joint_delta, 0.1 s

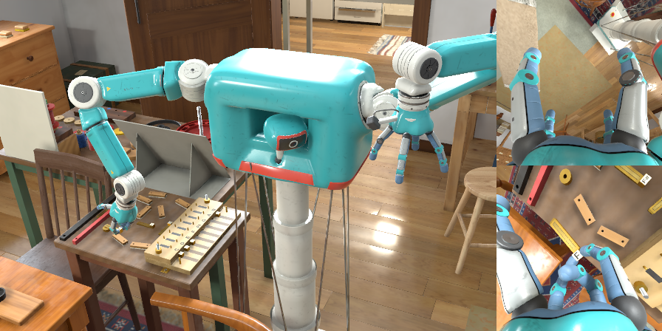R joints 59 78 -120 118 43 -60 -4, 224 -501 105, -7 -40 -91, 13 90 -40, 67, tips 0 -97 106, 11 0 123, 0 -17 79, -12 0 123. L joints 14 123 14 123 -48 94 -51, 270 379 559, 0 1 -100, 1 -100 -1, 126, tips 0 73 123, 73 0 123, 0 -73 123, -73 0 123. Torso joints 632. Base. Camera 1318 573 1162, -76 -41 -50, -45 89 -6

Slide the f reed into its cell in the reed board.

R501407505554489396605499t500499499i484500490m500500500r516500491 L500499500500500500500500 B500500500
